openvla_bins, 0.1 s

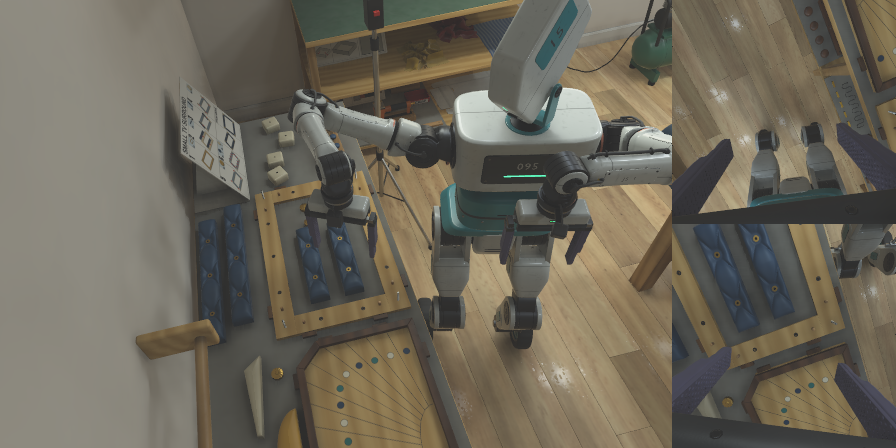R 21 53 1219, 10 64 76, 95 16 -26, 128. L 437 73 1102, 10 64 76, -99 1 12, 128. Base. Camera 1242, -10 -64 -76

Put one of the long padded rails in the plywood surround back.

117 129 134 129 139 141 255 128 128 128 128 128 128 255 128 128 128
